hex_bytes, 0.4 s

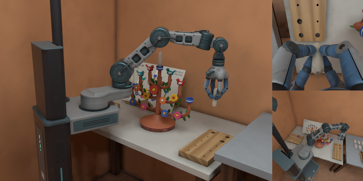R 410 469 1423, 1 100 0, -8 0 100, 15, tips 0 -17 157, 17 0 157, 0 17 158, -17 0 157. Base. Camera 712, 1 30 95, 100 -2 0

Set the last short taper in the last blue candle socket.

ADB9934F7800800800FF3800800800800800800800800800800800800800800800
